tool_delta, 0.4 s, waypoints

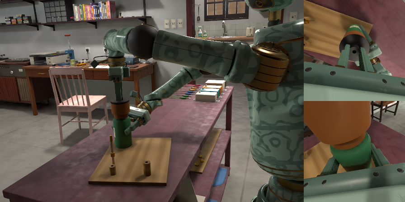R -143 391 990, -65 34 -68, -73 1 69, 69. L -140 257 995, -1 100 0, 3 0 100, 23. Base. Camera 476, -1 27 96, 100 5 0

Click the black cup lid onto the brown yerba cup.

R499501500500500501495 L500500509500500500494 B500500500
